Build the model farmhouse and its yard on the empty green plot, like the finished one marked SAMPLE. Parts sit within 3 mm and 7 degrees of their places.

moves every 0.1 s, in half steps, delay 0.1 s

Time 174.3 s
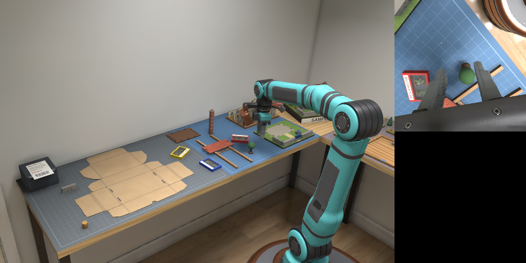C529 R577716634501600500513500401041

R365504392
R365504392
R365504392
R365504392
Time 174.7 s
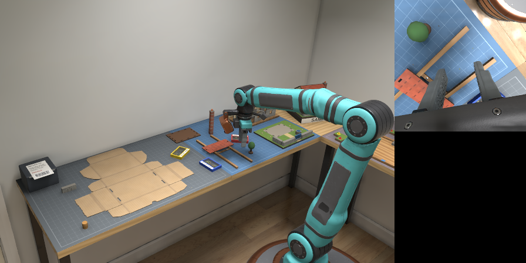C529 R553717615501600500513500401041

R364504394
R364504394
R365504392
R365504392
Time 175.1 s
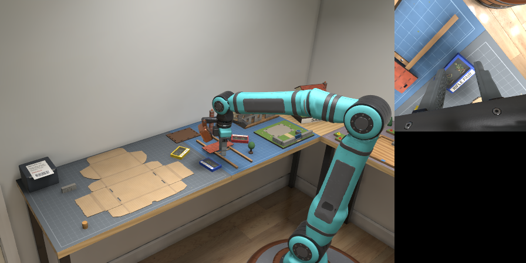C529 R530718597501600501513501401041

R367504392
R365504392
R365504392
R365504392
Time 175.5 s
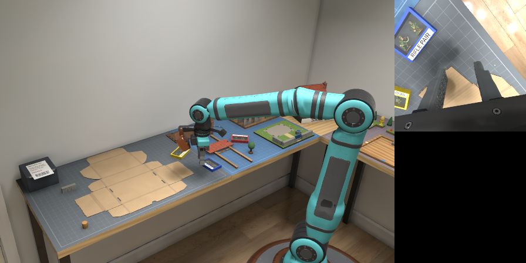C529 R507719579501600501513501401041

R364504394
R365506392
R365506392
R365506392
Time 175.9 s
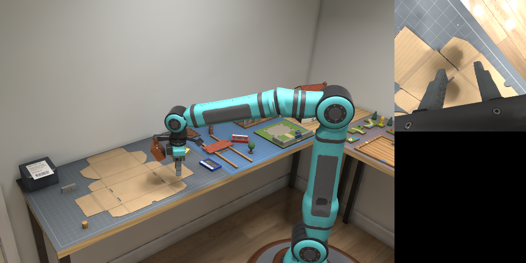C529 R484720560501600501513500401041

R364504394
R364504394
R364504394
R364504394
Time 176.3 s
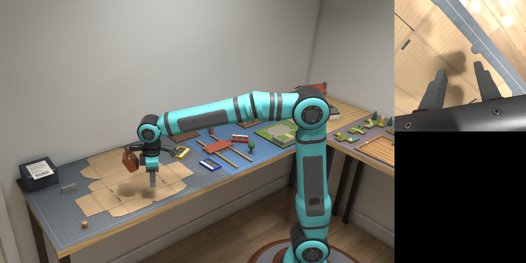C529 R460720542501600500513500401041

R366506394
R364506394
R364506394
R364506394
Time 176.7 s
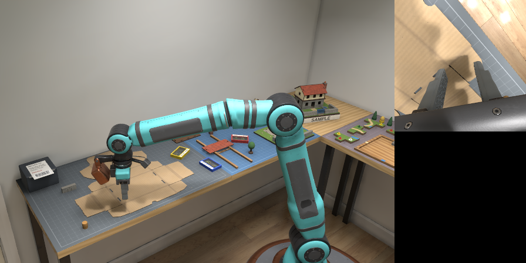C529 R437721524500600500513500401041

R374512399
R387522409
R414534431
R445542457
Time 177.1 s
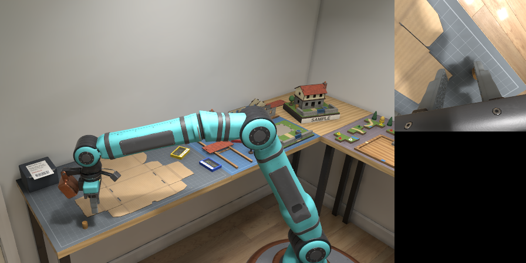C529 R415724507500600500513500401041

R476536479
R493522493
hold
hold
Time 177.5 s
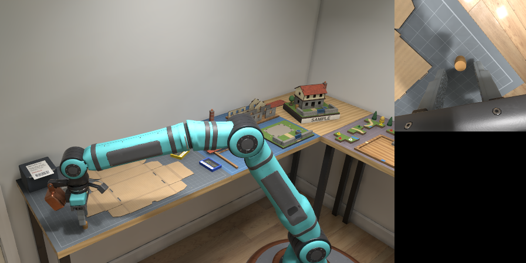C529 R410730503500600500513500401041

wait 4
R504496501
hold
hold
R504496501
hold
hold
R504506499
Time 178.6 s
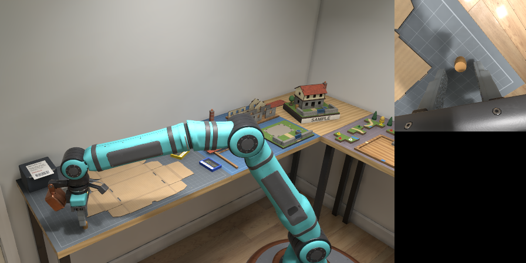C529 R410730503500600500513500401041

R504516499
R504526499
R504530501
R502526500
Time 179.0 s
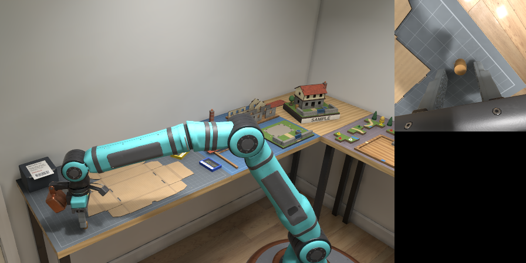C529 R411734503500600500513500401041

R502518500
hold
hold
hold
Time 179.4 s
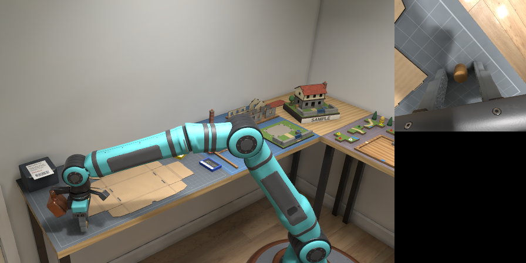C529 R410737503500600500513500401041

hold
R502496498500500500470
hold
hold
R502498500
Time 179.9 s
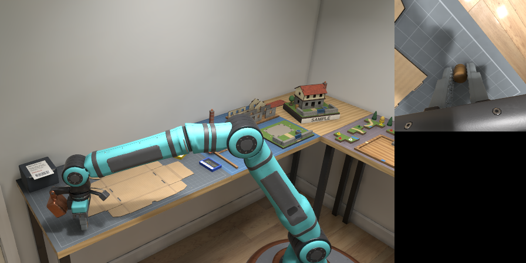C529 R410737503500600500513500401019

R504488501
R504468502500500500492
R517448512
R536432531
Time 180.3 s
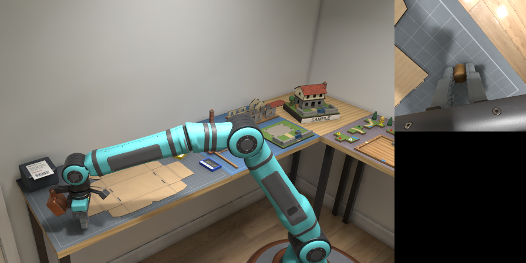C529 R411733503500600500513500401019

R564432554
R589442576
R607462590
R615476597
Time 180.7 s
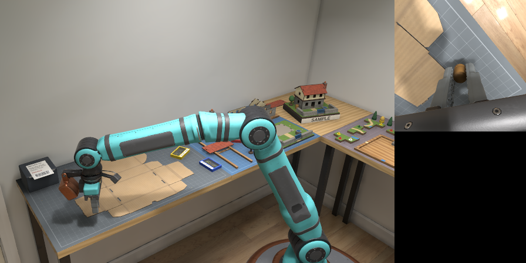C529 R424724515500600500513500401019

R616486602
R616490601
R618494602
R618494602
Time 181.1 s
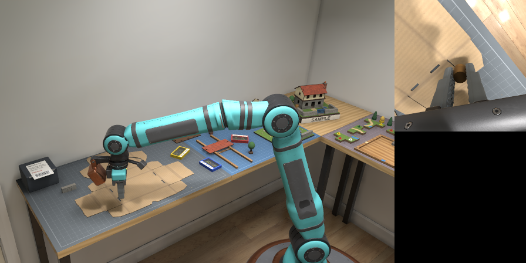C529 R444722533500600499513499401019

R618494602
R618494602
R616494599
R616494600
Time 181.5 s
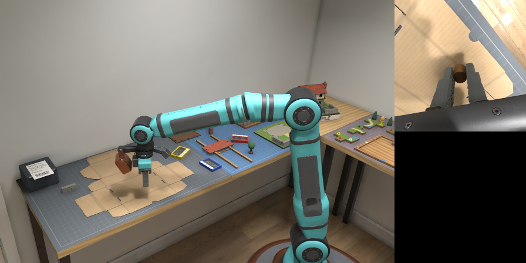C529 R464722550500600499513499401019

R616494601
R618496602
R618496602
R618494602
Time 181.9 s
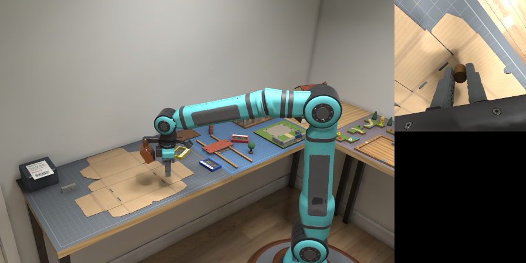C529 R484722568500600499513499401019

R616494601
R616494601
R616494601
R618494604
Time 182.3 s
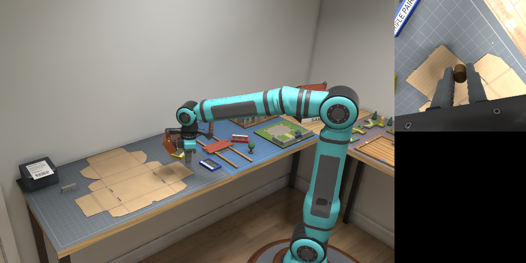C529 R504721586500600499513499401019

R618494604
R618494604
R616494602
R616496601
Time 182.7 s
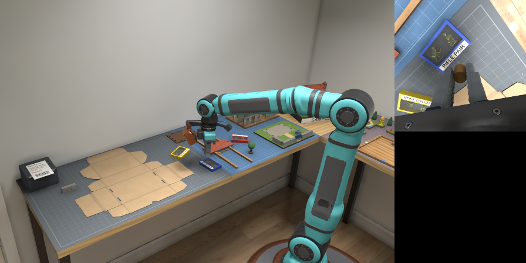C529 R524721603500600499513499401019

R616496603
R618496604
R618494604
R616494603
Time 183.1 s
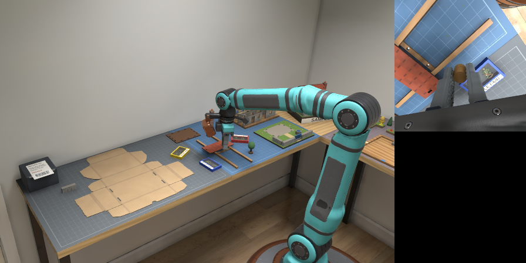C529 R545720621499600499513499401019

R616494603
R616494604
R618494604
R618496604
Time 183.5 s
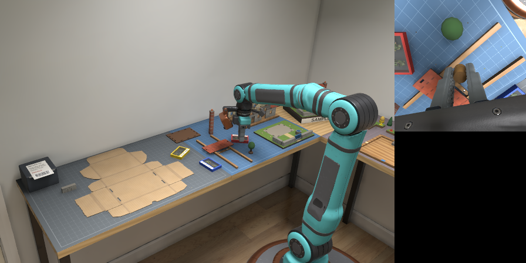C529 R565720639499600499513499401019

R616496603
R616498605
R616504606
R616510604
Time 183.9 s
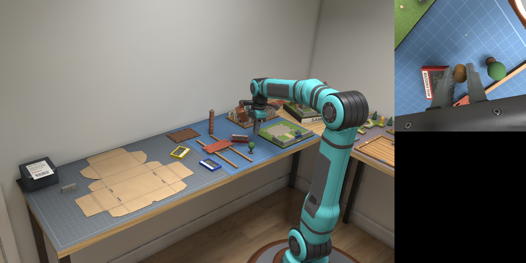C529 R585720657499600499513499401019

R609524597
R594542583
R569556561
R538560535
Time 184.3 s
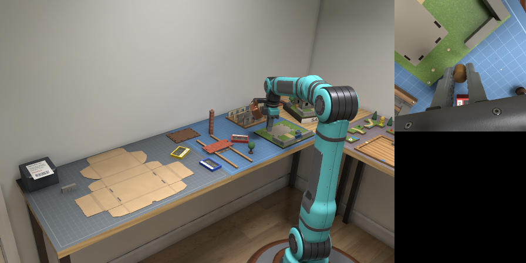C529 R601726671500600499513499401019

R516546516
R503526504
hold
hold
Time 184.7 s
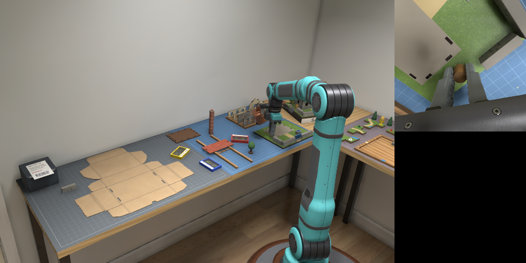C529 R603733673500600500513500401019

hold
hold
hold
R497498496
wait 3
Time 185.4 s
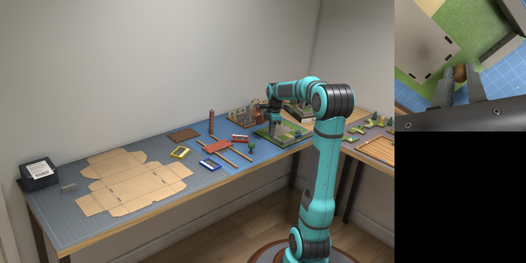C529 R603733673500600500513500401019

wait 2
R498500498502500500500
R498502498
R500504498
R500504498
R500506498
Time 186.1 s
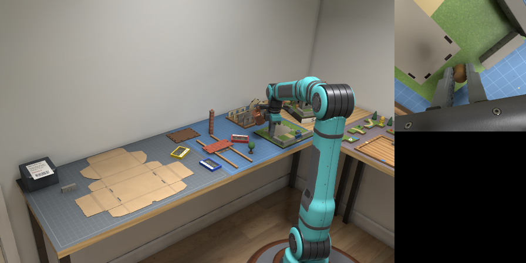C529 R603734673500600500513500401019

R500508498
R500508498
hold
hold
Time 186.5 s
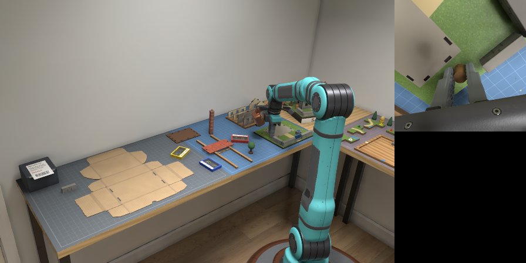C529 R603735673500600500513500401019

R498500498500500500513
hold
hold
R500498498
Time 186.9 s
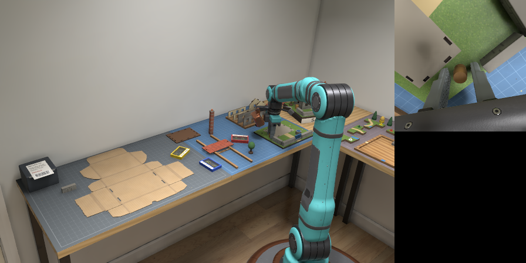C529 R603736673500600500513500401032

R500494498
R500478498
R501458496
R497428494
R492408487500500500523
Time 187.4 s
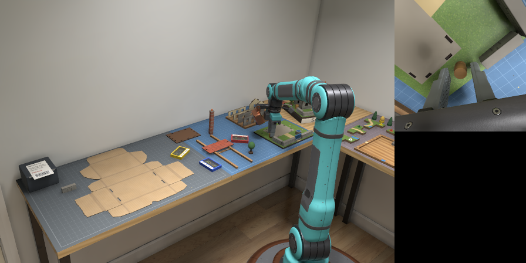C529 R603730673500600500513500401032

R472402466
R453414440
R431436411
R417462393
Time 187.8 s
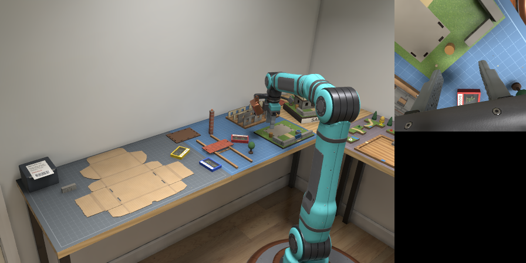C529 R596715665500600501513501401055

R408482383
R406496381
R413512388
R424526402
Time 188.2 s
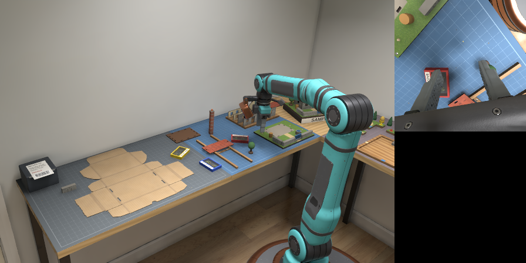C529 R580713645501600501513501401055

R448538433
R471542462
R488532484
hold
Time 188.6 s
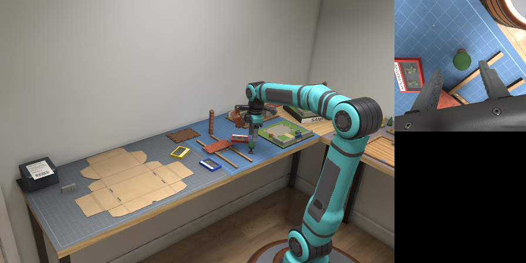C529 R573720636500600501513500401055

hold
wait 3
R502500498
hold
hold
